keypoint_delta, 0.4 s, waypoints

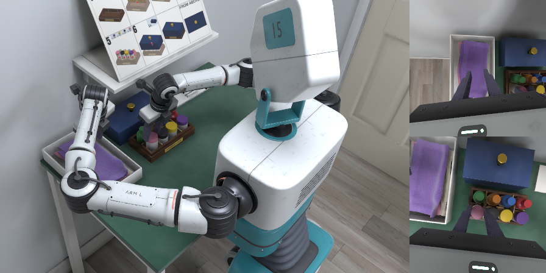R -99 1102 1109, -18 97 17, 68 0 74, 39. L -275 1052 1019, -16 95 28, 56 -15 82, 37. Base. Camera 1194, 5 70 71, 100 -8 0

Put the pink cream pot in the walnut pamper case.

R500504500490499489510499511 B500500500
